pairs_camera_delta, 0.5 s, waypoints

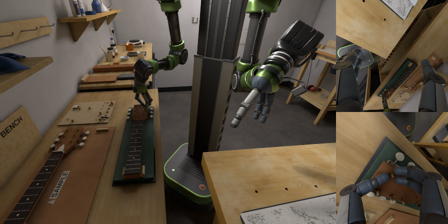R -137 -34 968, 16 88 44, 73 20 -66, 11, tips 0 -15 129, 12 12 130, -12 13 131. L 231 21 469, -22 89 40, -78 8 -62, 126, tips 0 75 145, 12 -74 147, -12 -74 147. Base. Camera 557, -2 -83 -56

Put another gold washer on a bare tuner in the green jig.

R: position x=-21 y=-21 z=-17 grip=+4 thumb thumb_x=+0 thumb_y=-2 thumb_z=+1 index index_x=+0 index_y=+1 index_z=+0 middle middle_x=+0 middle_y=+1 middle_z=+0 | L: position x=-1 y=+0 z=+0 rotation rx=+0.2 ry=+0.4 rz=-0.3 | base forward=+0 left=+0 turn_left=+0.0
